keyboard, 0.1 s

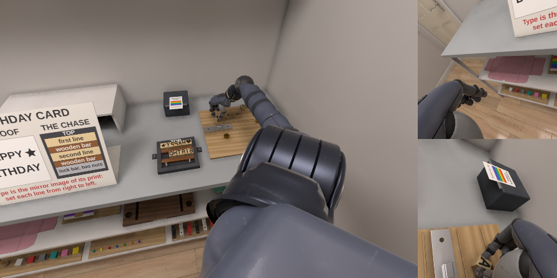R 38 618 693, 0 100 0, -85 0 53, 4, tips 16 33 124, 16 59 125, 6 45 62, -10 42 56, -22 42 51. L -600 554 1, 0 100 0, 87 0 -49, 96, tips 15 12 123, 21 -106 124, 4 -106 125, -13 -107 122, -28 -104 102. Base. Head -60 48. Camera 653, 0 75 67, 100 0 0

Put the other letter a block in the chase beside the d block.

R> d1 x4
